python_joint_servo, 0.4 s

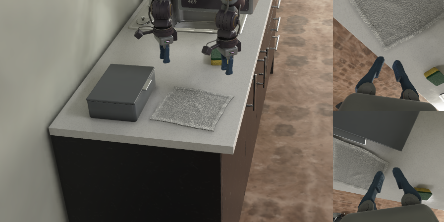R joints 141 -1 29 99 24 -44 60, 407 -101 130, 0 0 -100, -80 -60 0, 20. L joints 141 -7 14 97 5 -44 -41, 422 123 117, -1 0 -100, -80 -60 1, 20. Torso joints 525. Base. Camera 2042 477 1032, -79 -28 -54, -30 95 -6
right.servo_j([2.467, -0.015, 0.504, 1.722, 0.419, -0.761, 1.046])
right.gripper.move(0.020)
left.servo_j([2.467, -0.121, 0.251, 1.691, 0.088, -0.775, -0.722])
left.gripper.move(0.020)
torso.move(0.525)
base.move(0.000, 0.000, 0.000)

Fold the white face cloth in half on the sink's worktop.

right.servo_j([2.218, -0.041, 0.629, 1.646, 0.571, -0.586, 1.692])
left.servo_j([2.329, -0.225, 0.099, 1.675, -0.093, -0.630, -1.306])
